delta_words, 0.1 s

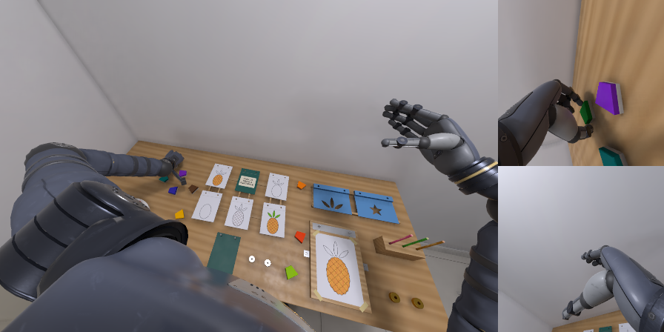R 297 215 285, -88 4 48, 47 -15 87, 96, tips 15 -12 123, 21 106 124, 4 106 125, -13 107 122, -28 104 102. L -407 699 561, -58 76 30, -46 0 -89, 27, tips 15 -17 124, 15 -74 125, 7 -44 74, -10 -40 66, -21 -40 59. Base. Camera 720, 0 79 62, 100 0 0

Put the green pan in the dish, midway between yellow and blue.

R right 0 L down 1 tipaway 0 close 5t500496500i500504500m500501499r500500500l500500500 B500500500
